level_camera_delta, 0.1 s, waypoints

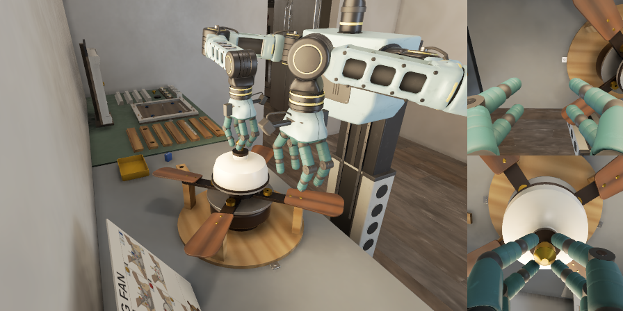R 16 360 787, 0 100 0, 61 0 -80, 14, tips 19 -15 131, 19 15 131, -19 15 131, -19 -15 131. L 124 300 507, 0 100 0, -42 0 91, 54, tips 19 35 131, 19 -35 131, -19 -35 131, -19 35 131. Base. Camera 631, 0 46 89, 100 1 0

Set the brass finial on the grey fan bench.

R500501500500499500495t500504500i500495500m500495500r500504500 L500500499500500500501t500500500i500500499m500500499r500500499 B501500500
